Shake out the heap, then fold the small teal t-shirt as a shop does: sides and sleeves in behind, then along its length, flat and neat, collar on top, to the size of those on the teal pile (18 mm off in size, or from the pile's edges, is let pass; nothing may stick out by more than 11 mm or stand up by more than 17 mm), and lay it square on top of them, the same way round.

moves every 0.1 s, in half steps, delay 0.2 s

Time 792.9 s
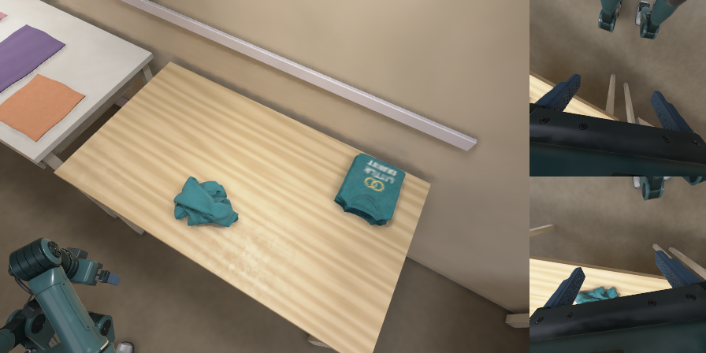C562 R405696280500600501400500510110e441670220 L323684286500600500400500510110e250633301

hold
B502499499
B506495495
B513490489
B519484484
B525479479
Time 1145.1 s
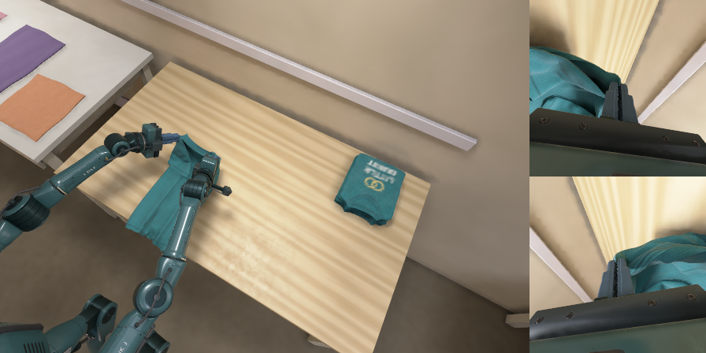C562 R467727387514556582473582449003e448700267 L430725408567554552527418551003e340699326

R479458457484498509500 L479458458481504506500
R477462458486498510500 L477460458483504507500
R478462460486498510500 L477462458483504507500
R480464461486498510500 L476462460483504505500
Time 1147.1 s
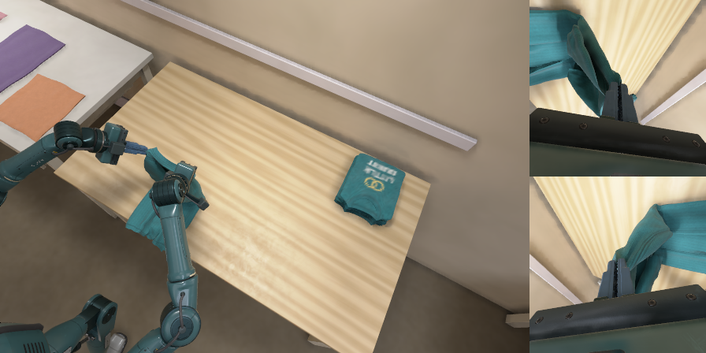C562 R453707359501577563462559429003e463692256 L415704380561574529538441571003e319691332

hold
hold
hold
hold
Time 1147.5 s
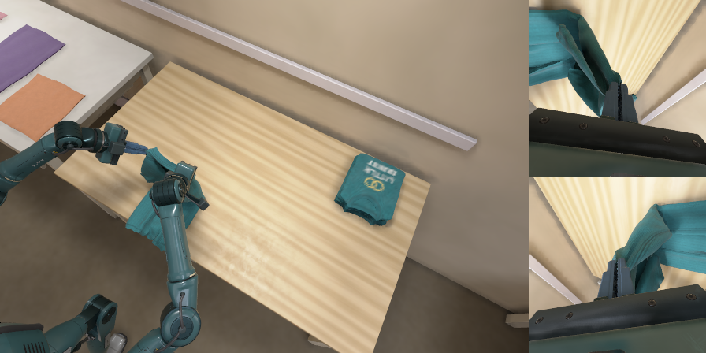C562 R453707359501577563462559429003e463692256 L415704380561574529538441571003e319691332

hold
hold
hold
hold
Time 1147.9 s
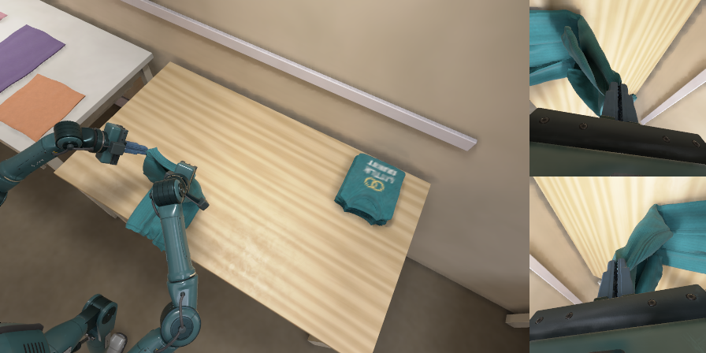C562 R453707359501577563462559429003e463692256 L415704380561574529538441571003e319691332

hold
hold
hold
hold
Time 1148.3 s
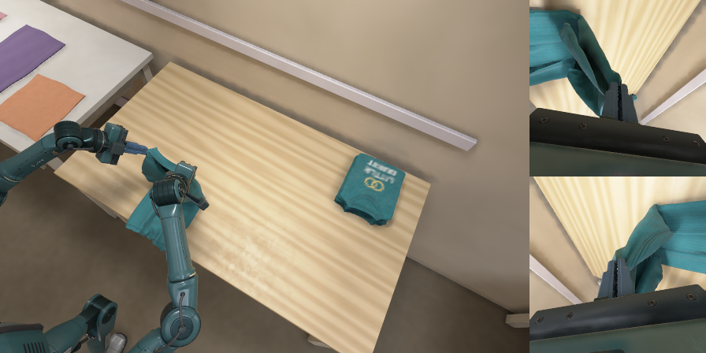C562 R453707359501577563462559429003e463692256 L415704380561574529538441571003e319691332

hold
hold
hold
hold
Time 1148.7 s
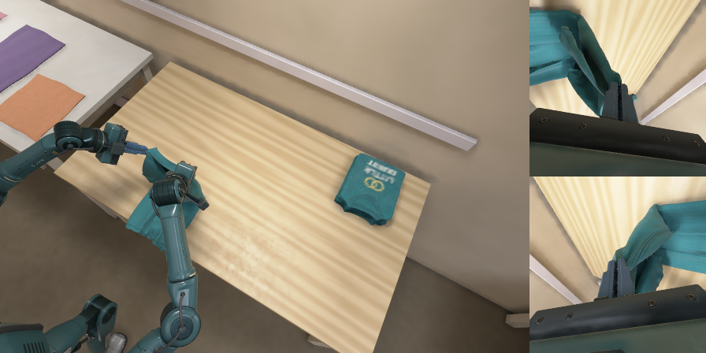C562 R453707359501577563462559429003e463692256 L415704380561574529538441571003e319691332

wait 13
L501500498
R498500499 L499500497 B501500500
R497500497 L498500495 B502500500
R498500495 L498500495 B503500500
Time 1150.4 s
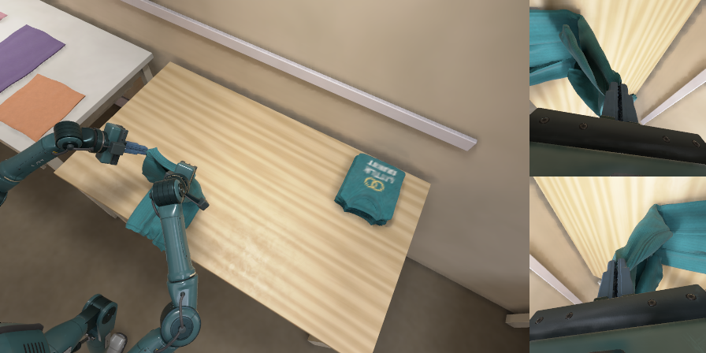C562 R453706359501577563462559429003e463692256 L415704379561574529538441571003e319691333

R498500493 L496500494 B504500500
R496500492 L494500492 B505500500
R495500490 L495502490 B506500500
R494500487 L495502490 B506500500
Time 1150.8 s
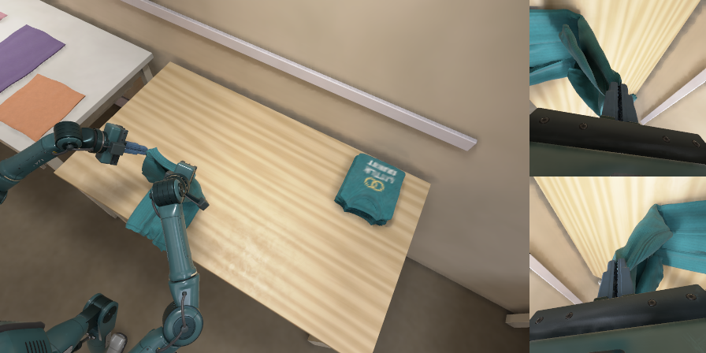C562 R453706359501577563462559429003e465693257 L415704379561574529538441571003e318691334

R494500487 L494500487 B507500500
R492500487 L491500484 B508500500
R493500485 L491500484 B509500500
R491500482 L491500484 B510500500
